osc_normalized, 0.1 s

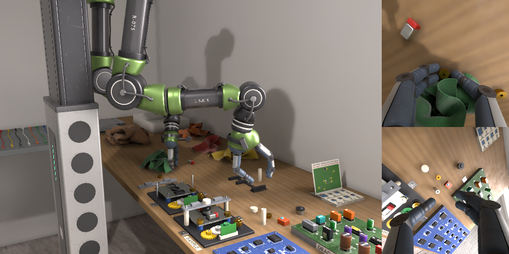R 329 -364 948, 36 -20 -91, 76 -50 41, 37, tips 0 -28 145, 12 27 146, -12 26 146. L 319 207 818, 5 7 -100, -56 -82 -9, 23, tips 0 20 145, 12 -20 147, -12 -20 147. Base. Camera -327 -1188 1330, 46 86 -22, 88 -47 -2

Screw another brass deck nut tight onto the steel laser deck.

[0.000, 0.000, 0.000, 0.000, 0.000, 0.000, 0.42, 0.000, 0.000, 0.000, 0.000, 0.000, 0.000, 0.000, 0.000, 0.000, -0.005, -0.004, 0.000, 0.000, 0.000, 0.000, 0.70, 0.000, -0.031, 0.000, 0.000, 0.030, -0.007, 0.000, 0.030, -0.007, 0.000, 0.000, 0.000]
